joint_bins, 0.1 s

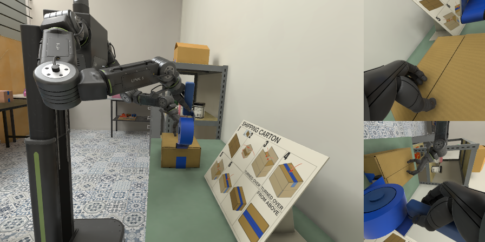R joints 17 51 -19 115 74 -54 -78, 515 -210 1066, 69 3 -73, -4 100 0, 16, tips 16 22 105, 18 52 105, 4 49 104, -10 46 100, -22 40 89. L joints 26 24 -47 89 28 -53 19, 521 68 876, -3 -8 -100, -90 44 -1, 39, tips 13 -17 104, 17 -69 105, 4 -69 104, -10 -71 102, -23 -73 92. Torso joints 862. Base. Camera 398 -970 1165, 12 97 -20, 99 -11 6

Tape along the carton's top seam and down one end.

119 121 133 115 144 132 105 4 128 128 128 128 128 128 128 128 128 128 128 128 128 128 128 128 128 128 128 128 128 128 150 128 128 128 128 128 128 128 128 128 128 128 128 128 128 128 128 128 128 128
